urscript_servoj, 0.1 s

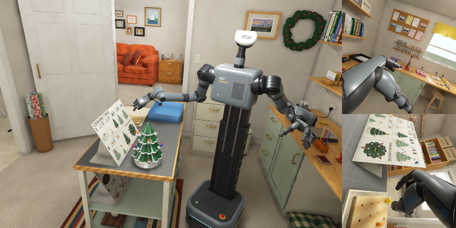R joints -34 18 35 118 17 -40 -24, 297 -668 153, 8 -64 -77, 97 -11 19, 20, tips 17 22 124, 26 72 126, 6 44 75, -13 40 67. L joints -52 17 45 140 -112 29 -136, 369 420 339, 83 -33 -46, -47 -86 -22, 96, tips 17 13 122, 29 -106 123, 6 -107 125, -18 -107 121. Torso joints 797. Base. Camera 1453 450 836, -75 -51 -41, -58 81 5
servoj([-0.5986, 0.3187, 0.6082, 2.0667, 0.2912, -0.6944, -0.4269]) # right
rq_move(203) # right
set_thumb([0.017, 0.022, 0.124]) # right
set_index([0.026, 0.072, 0.126]) # right
set_middle([0.006, 0.044, 0.075]) # right
set_ring([-0.013, 0.040, 0.067]) # right
servoj([-0.9061, 0.2974, 0.7781, 2.4479, -1.9566, 0.5054, -2.3787]) # left
rq_move(0) # left
set_thumb([0.017, 0.013, 0.122]) # left
set_index([0.029, -0.106, 0.123]) # left
set_middle([0.006, -0.107, 0.125]) # left
set_ring([-0.018, -0.107, 0.121]) # left
set_torso([0.797])
set_base([0.000, 0.000, 0.0000])

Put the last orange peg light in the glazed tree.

servoj([-0.5385, 0.3503, 0.6677, 1.8777, 0.2951, -0.5844, -0.4798]) # right
rq_move(202) # right
set_ring([-0.013, 0.040, 0.066]) # right
servoj([-0.9077, 0.2963, 0.7750, 2.4471, -1.9568, 0.5021, -2.3815]) # left
set_torso([0.798])
set_base([0.000, 0.000, 0.0002])
